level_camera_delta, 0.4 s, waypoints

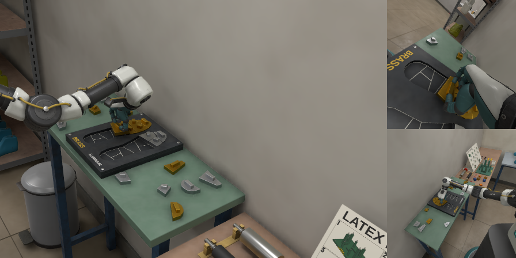R -222 781 1330, -5 100 4, -60 -6 79, 18, tips 17 23 107, 17 68 108, 6 45 62, -10 43 56, -22 41 51. Base. Camera 829, 3 50 86, 100 -7 0

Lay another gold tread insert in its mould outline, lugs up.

R500504502492498499485t500511495i502489496m500500500r500500500l501499500 B500500500
